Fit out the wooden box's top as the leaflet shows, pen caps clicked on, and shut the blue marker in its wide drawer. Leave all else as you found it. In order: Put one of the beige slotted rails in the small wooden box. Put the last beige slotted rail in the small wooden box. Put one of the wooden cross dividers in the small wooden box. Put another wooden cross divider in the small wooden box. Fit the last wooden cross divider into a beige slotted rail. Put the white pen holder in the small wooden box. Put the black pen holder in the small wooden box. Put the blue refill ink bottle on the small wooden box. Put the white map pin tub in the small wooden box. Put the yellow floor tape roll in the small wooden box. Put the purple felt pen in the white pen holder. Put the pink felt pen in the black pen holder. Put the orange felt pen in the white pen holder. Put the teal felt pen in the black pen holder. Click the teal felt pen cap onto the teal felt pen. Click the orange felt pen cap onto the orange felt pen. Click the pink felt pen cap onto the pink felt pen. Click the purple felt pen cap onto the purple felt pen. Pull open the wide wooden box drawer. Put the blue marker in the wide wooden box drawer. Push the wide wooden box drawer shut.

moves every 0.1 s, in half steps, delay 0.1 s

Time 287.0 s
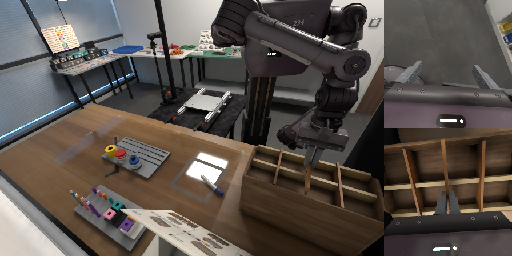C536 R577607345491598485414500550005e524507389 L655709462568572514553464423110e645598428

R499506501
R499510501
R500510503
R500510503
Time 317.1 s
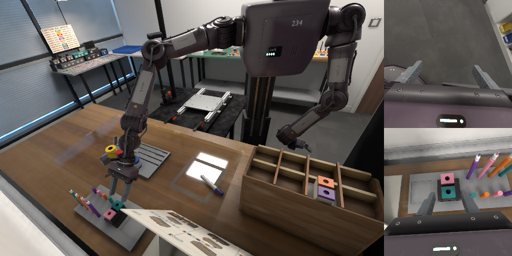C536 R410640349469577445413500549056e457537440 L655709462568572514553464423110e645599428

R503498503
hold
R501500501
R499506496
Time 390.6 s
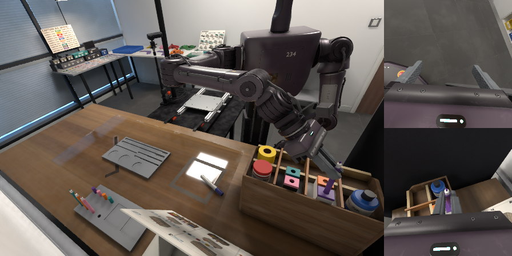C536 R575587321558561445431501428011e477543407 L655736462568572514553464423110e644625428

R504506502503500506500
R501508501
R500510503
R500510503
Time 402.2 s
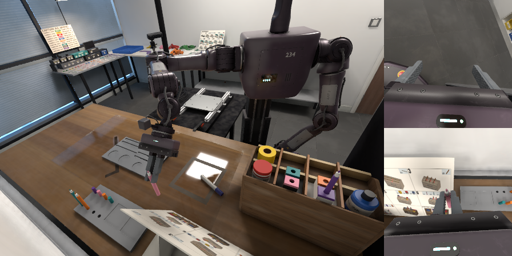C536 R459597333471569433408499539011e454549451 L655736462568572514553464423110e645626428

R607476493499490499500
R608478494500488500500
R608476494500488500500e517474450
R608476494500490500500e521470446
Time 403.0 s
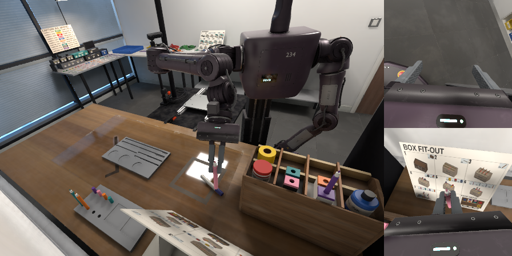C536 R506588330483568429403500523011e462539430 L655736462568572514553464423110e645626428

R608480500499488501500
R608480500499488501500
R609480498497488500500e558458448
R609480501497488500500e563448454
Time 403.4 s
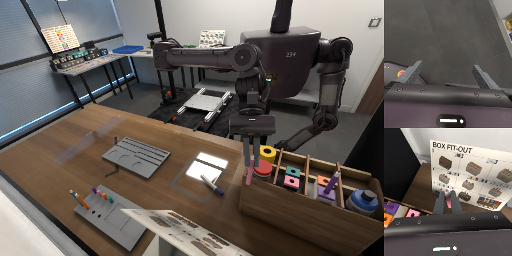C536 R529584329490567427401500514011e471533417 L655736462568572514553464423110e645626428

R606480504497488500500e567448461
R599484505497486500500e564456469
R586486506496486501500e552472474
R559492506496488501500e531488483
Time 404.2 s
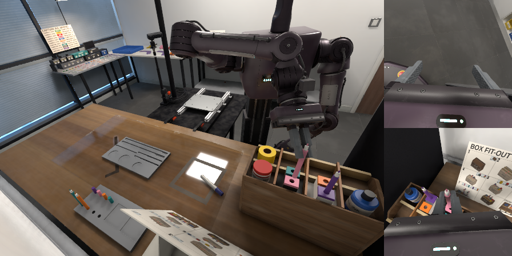C536 R558580330501564423400500499011e490520406 L655736462568572514553464423110e645626428

hold
hold
hold
R497500503
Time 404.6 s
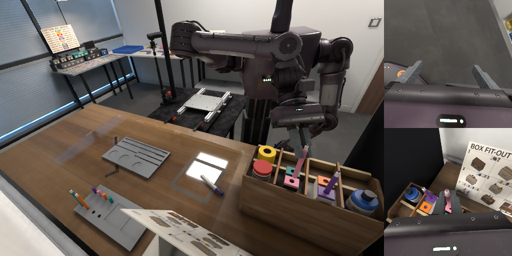C536 R558580330501564424400500499011e490520406 L655736462568572514553464423110e645626428

hold
hold
hold
R498500504496500496500
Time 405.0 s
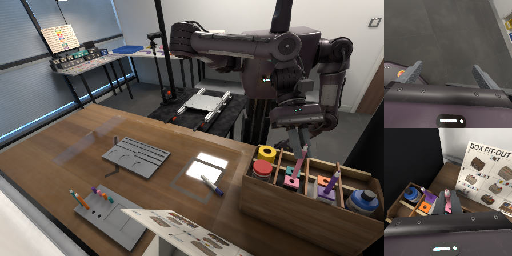C536 R558580330501564424400500499011e489521406 L655736462568572514553464423110e645626428

R495502507493500490500
R490506509488500481500
R485510511486500475500
R487514509488500481500
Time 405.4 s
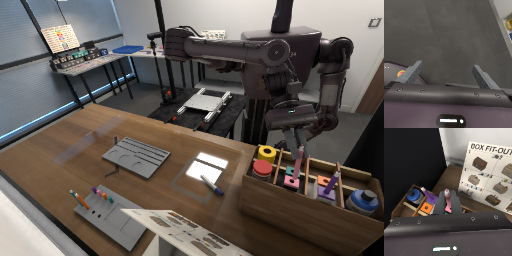C536 R556581331507559420401510499011e484524409 L655736462568572514553464423110e645626428

R493514507493500490500
R501510504497500494500
hold
hold
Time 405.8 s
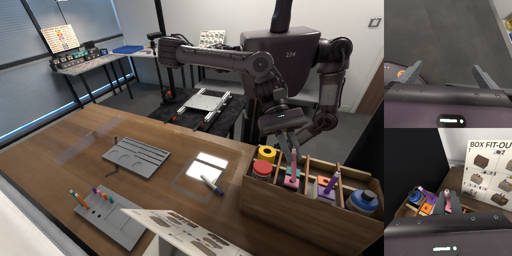C536 R555584331511555417402518499011e477529412 L655736462568572514553464423110e645626428

hold
hold
R500500503
R500504503
R498504504
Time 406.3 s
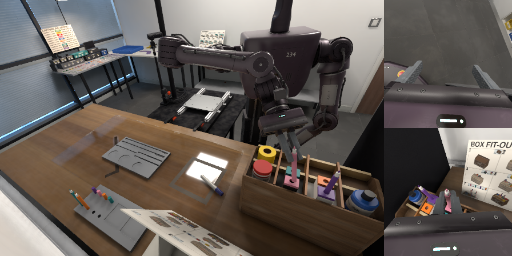C536 R555584332511555417402518498011e477529412 L655736462568572514553464423110e645626428

R497502506
R495502507
R495504507501500501500
R501502501503500506500
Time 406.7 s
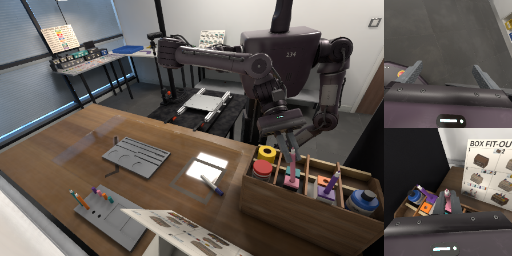C536 R554585332512555417402518498011e476530413 L655736462568572514553464423110e645626428

R507500499505500509500
R510500496507500510500
R510500496505500512500
R510500499505500512500
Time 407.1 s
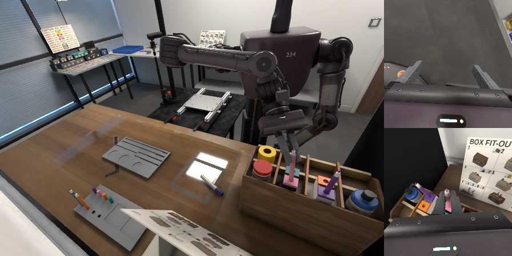C536 R555586332508558419401513499011e479528410 L655736462568572514553464423110e645626428

R510502499505502509500
R507502499505502509500
R509502498505500509500
R509502498505500509500
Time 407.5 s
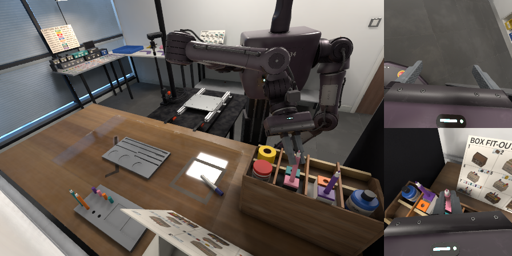C536 R556587331503562422400505500011e485526406 L655736462568572514553464423110e645626428

R507504499504500507500
R504508502501500504500
R500510503
R500510503
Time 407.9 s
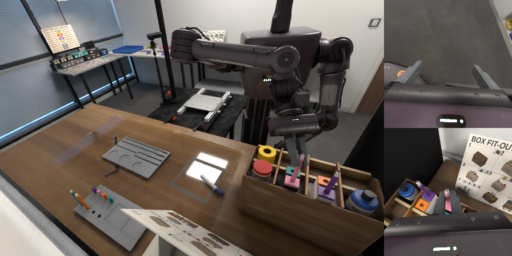C536 R558588330500564423400500500011e489525404 L655736462568572514553464423110e645626428

R500510503
R500510503
R500508503
R500508503
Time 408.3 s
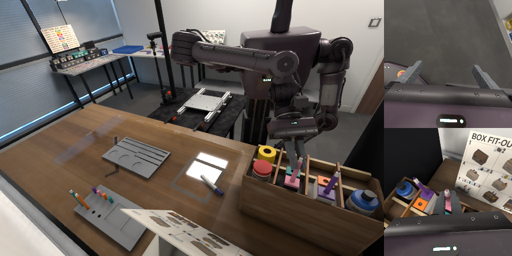C536 R558590330500564423400500500011e489526403 L655736462568572514553464423110e645626428

R500510503
R500510503e501500499
R500510503
R503508503
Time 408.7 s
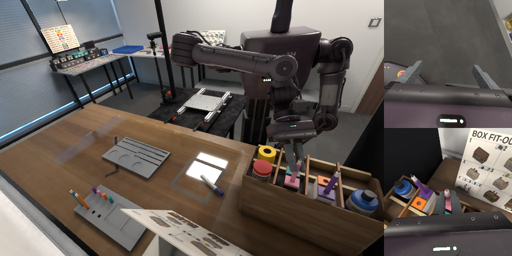C536 R558593330500564423400500500011e489526403 L655736462568572514553464423110e645626428

hold
hold
R500500503500500500513
hold
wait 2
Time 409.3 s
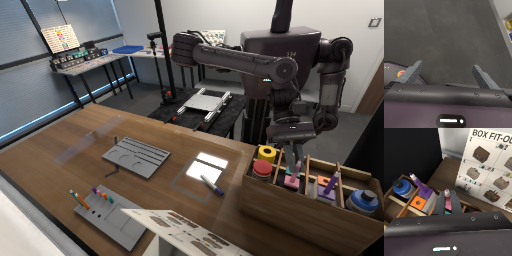C536 R558594330500564423400500500011e490527403 L655736462568572514553464423110e645626428

hold
hold
hold
R501492510
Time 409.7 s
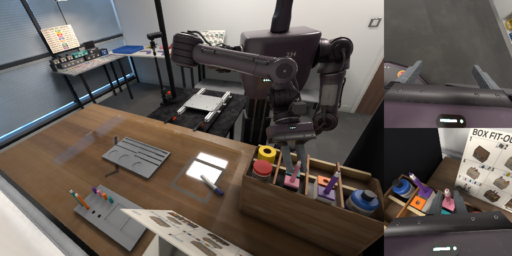C536 R558594330500564423400500500024e490527403 L655736462568572514553464423110e645626428

R500482521
R497466541
R489452559503504500504e496450531
R455468549504510499500e480458540
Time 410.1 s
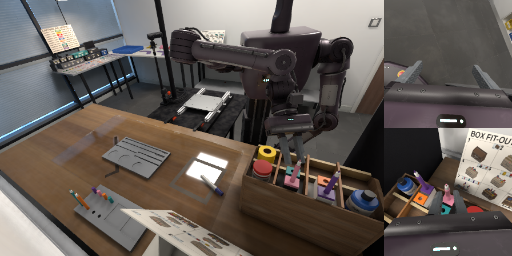C536 R557589336500564423400500500024e489525405 L655736462568572514553464423110e645626428

R414498524504516499500e451496544
R391520504504516499500e434524546
R387526494504514499500
R390530494503514500500
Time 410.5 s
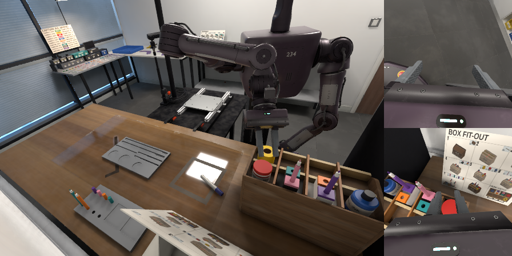C536 R538589340492567426401501511028e479522415 L655736462568572514553464423110e645626428

R394530496503514500500
R397528499503512500500
R397528499501512501500e453540561
R395528500501512501500e460538563
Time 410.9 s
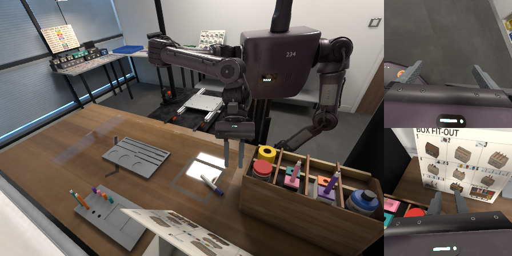C536 R514596339485568428402501521028e465532427 L655736462568572514553464423110e644626428

R395528500500512500500e466540561
R395530500500512500500e472540558
R395530503500512500500e477538555
R396528505500512500500
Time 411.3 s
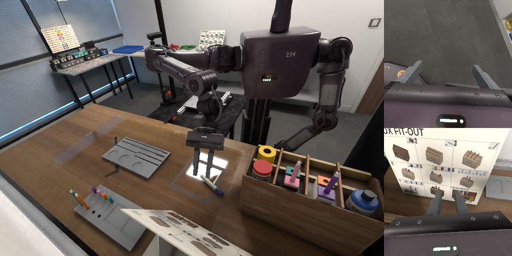C536 R490603338479569431404500530028e457540441 L655736462568572514553464423110e645626428

R396526507500512500500
R396528510501512501500
R397526512500510503500
R396524513499510501500
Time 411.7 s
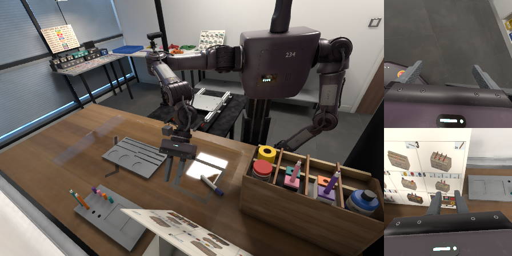C536 R466610340472569433407500538028e454548453 L655736462568572514553464423110e645626428

R394526514500512500500
R396524516499512501500
R397524517499512501500
R397524520499512501500
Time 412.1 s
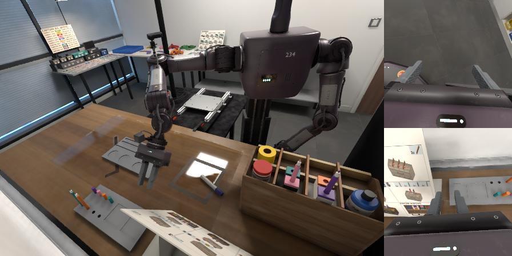C536 R442616343467569436411499546028e453553460 L655736462568572514553464423110e645626428

R397522523499512501500
R397522526499512501500
R397522526497512503500
R397522526497514503500
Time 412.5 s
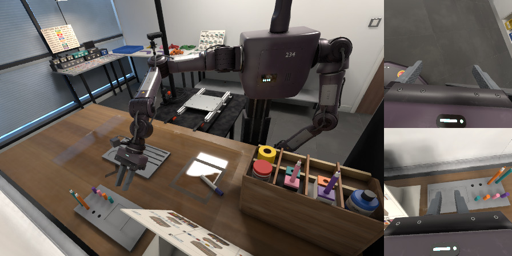C536 R422621347461568438415499553028e453555463 L655736462568572514553464423110e645626428

R399520529499514501500
R399520529497512503500
R398522530497512503500
R405524529497514503500
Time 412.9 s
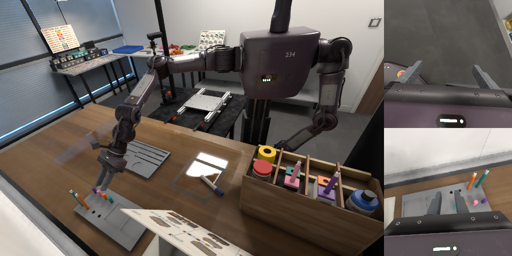C536 R395628353454566441421499562028e453555461 L655736462568572514553464423110e645626428

R414524524497514503500
R438518512497512503500
R464512502497508503500
R486506499
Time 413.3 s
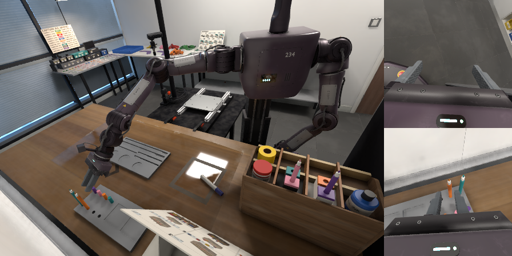C536 R378633357447565445427500569028e454555453 L655736462568572514553464423110e645626428

R499500501499502501500
hold
hold
hold
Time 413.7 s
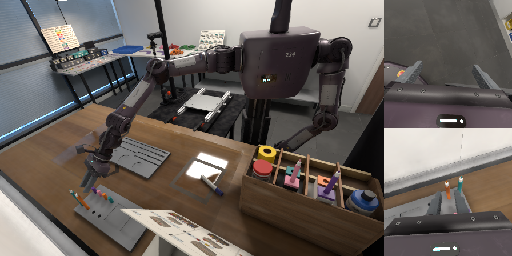C536 R377634356446564445428500570028e454556451 L655736462568572514553464423110e645626428

hold
hold
R506496500
hold
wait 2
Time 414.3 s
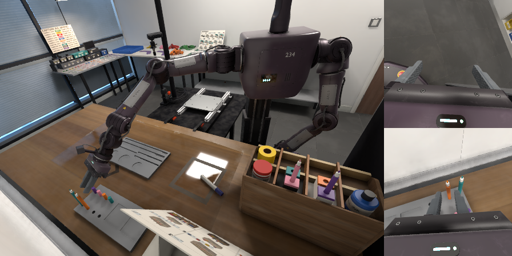C536 R377634356446564445428500570028e454556451 L655736462568572514553464423110e645626428

R499502499
R493508493
R485516484
R480522481
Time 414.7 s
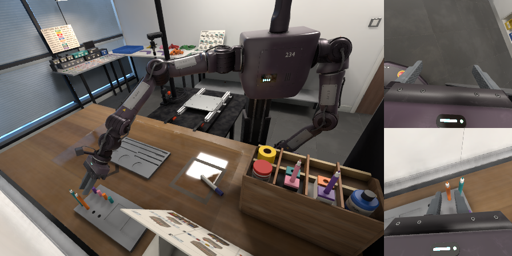C536 R375635355446564445428500570028e454556448 L655736462568572514553464423110e645626428

R483522481
R489516485
R495508494
R499502499
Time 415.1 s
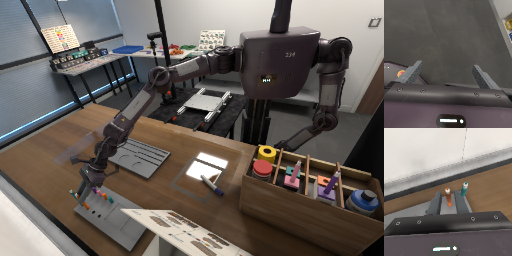C536 R371641350447564445428500569028e457561437 L655736462568572514553464423110e645626428

hold
hold
hold
R503496503500500500472
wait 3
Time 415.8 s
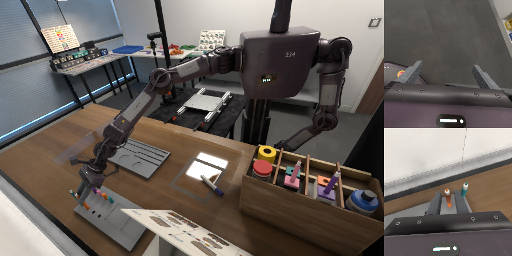C536 R371641350446564445428500570028e458562436 L655736462568572514553464423110e645626428

hold
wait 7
R503496503
hold
hold
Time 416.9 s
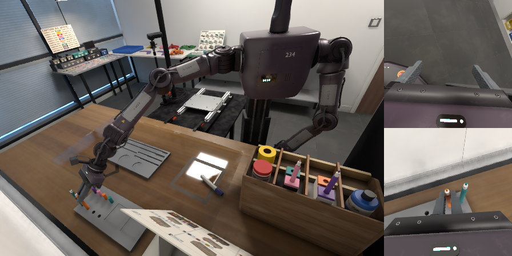C536 R371641350446564445428500570011e458562436 L655736462568572514553464423110e645626428

R503482503
R503464503
R504438504
R510416502
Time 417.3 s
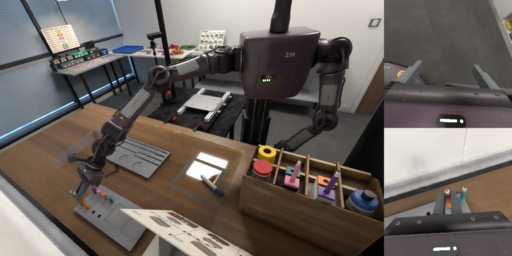C536 R371636350446564445428500569011e457560437 L655736462568572514553464423110e645626428

R530410492503494497500
R556418479506486495500
R579434469506484497500
R591446464506484497500
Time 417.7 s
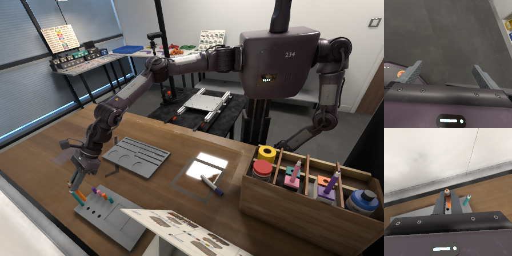C536 R379618347451566443424499565011e455552446 L655736462568572514553464423110e645626428

R598454462506486497500
R602458464503486497500
R604462468503486497500
R604464468503486497500
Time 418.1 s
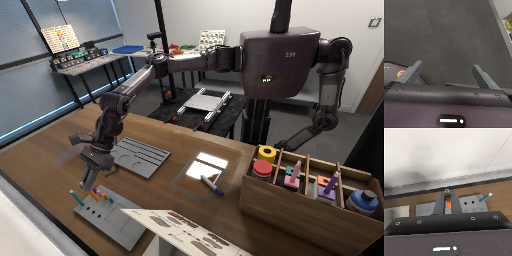C536 R400609338459569440417499556011e454550450 L655736462568572514553464423110e645626428

R605466470503486497500
R606468471503488497500
R605468473503488497500e505482482
R606468474501486499500e505480482
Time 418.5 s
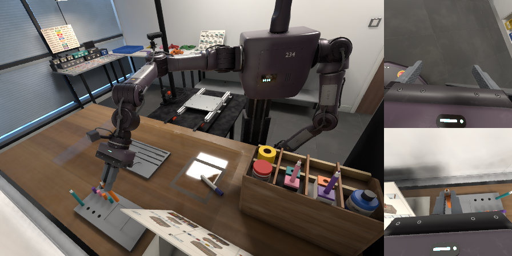C536 R423602332466571438412499547011e454548450 L655736462568572514553464423110e645626428

R609470477501486499500
R609472480501488499500
R609474480501488499500
R609474480501486499500
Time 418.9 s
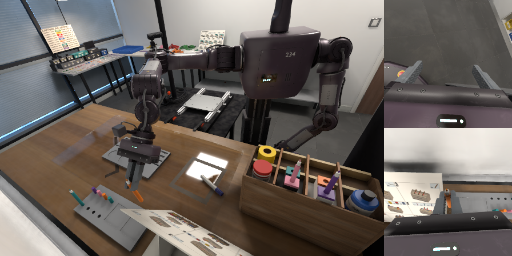C536 R447595326472572436408499539011e455545446 L655736462568572514553464423110e645626428

R610476484501486499500e513476467
R611476486501486499500
R611476486501486499500
R611478489500486497500
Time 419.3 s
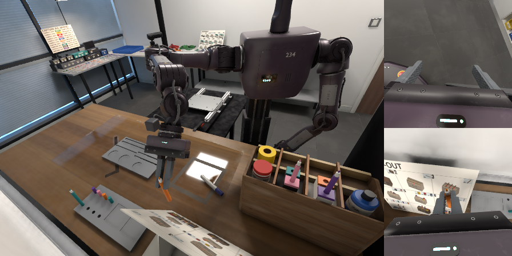C536 R468591323479572434405499530011e458540439 L655736462568572514553464423110e645626428

R612478490499486499500
R612480493499486499500e525474459
R612480496499486499500e529468458
R613480497499486501500e532474455
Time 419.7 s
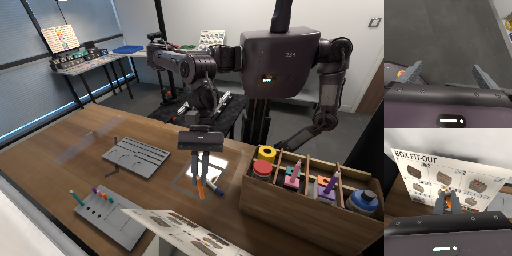C536 R495586320488572432402501518011e462536430 L655736462568572514553464423110e645626428

R612482499499486501500e534480454
R613484500499486499500e536480454
R613484503497486497500e539478457
R614484504497486500500
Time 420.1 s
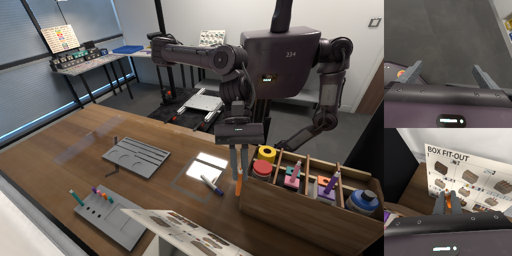C536 R520583319495572431400501508011e470530421 L655736462568572514553464423110e645626428

R612484507497486500500
R611488510497484500500
R614490513496484498500
R614490516496484498500e553482463
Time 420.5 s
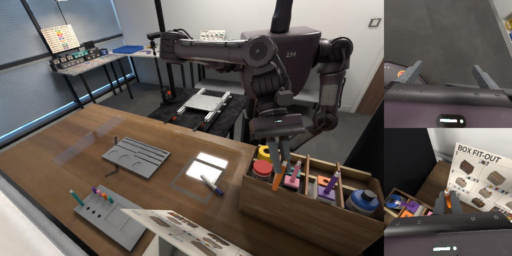C536 R541580320502570429400501498011e479526412 L655736462568572514553464423110e645626428

R611490518494484500500
R609492523494482500500
R602496526494482500500
R588498526493482501500
